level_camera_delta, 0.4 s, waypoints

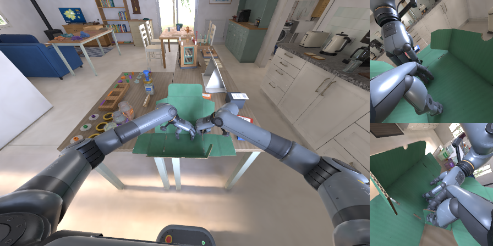R 103 545 464, 9 96 26, -99 5 15, 0, tips 14 38 123, 24 52 124, 6 52 124, -13 52 121. L 1 582 460, 1 100 -1, -100 1 1, 65, tips 17 -6 124, 27 -86 125, 6 -88 125, -16 -86 121. Base. Head 4 45. Camera 1421, 0 71 71, 100 0 0

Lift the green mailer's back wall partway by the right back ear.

R501508498499501501501t508523491i499489495m500494497r500496498 L499521500499501498486t496480499i500500500m500502501r500500500 B500500500 E500500
